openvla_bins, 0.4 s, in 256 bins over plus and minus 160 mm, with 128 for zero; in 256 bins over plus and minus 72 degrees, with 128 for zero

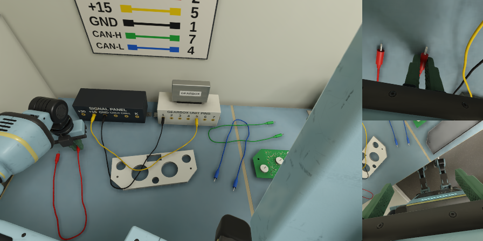R 261 18 285, -5 61 79, 93 31 -18, 110. L -378 96 704, -5 60 80, 96 -20 20, 11. Base. Camera 662, 5 -61 -79

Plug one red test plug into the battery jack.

128 128 128 128 128 128 255 123 78 111 127 138 141 0 128 128 128
